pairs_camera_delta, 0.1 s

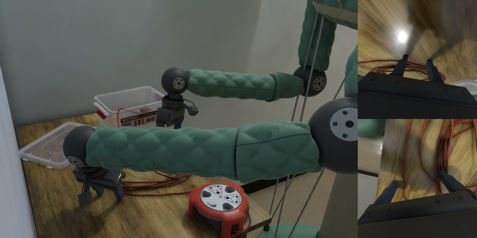R -37 80 1069, -12 96 26, -43 19 -88, 109. L -181 195 845, 10 66 75, -95 -16 27, 48. Camera 1326, 3 -90 -44

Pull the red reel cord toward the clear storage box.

R: position x=-9 y=+6 z=-12 rotation rx=+0.0 ry=-0.1 rz=+0.0 grip=-1 | L: position x=+6 y=-4 z=+11 rotation rx=+1.3 ry=+0.1 rz=-0.2
